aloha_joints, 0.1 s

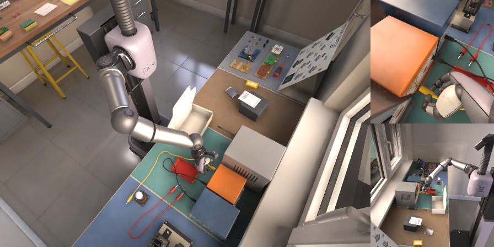R joints 99 40 47 86 77 45 -16, 587 -188 45, 46 49 -74, -5 -82 -58, 2, tips 15 28 90, 15 47 92, 5 37 53, -8 36 47. Torso joints 807. Base. Camera 705 -504 1003, -32 40 -86, 83 56 -4
[1.720, 0.698, 0.828, 1.500, 1.341, 0.783, -0.271, 0.02, 0.015, 0.028, 0.090, 0.015, 0.047, 0.092, 0.005, 0.037, 0.053, -0.008, 0.036, 0.047, 0.807, 0.000, 0.000, 0.000]

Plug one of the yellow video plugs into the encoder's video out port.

[1.717, 0.693, 0.831, 1.486, 1.348, 0.781, -0.280, 0.00, 0.016, 0.033, 0.088, 0.016, 0.042, 0.089, 0.005, 0.037, 0.053, -0.008, 0.035, 0.047, 0.807, 0.000, 0.000, 0.000]
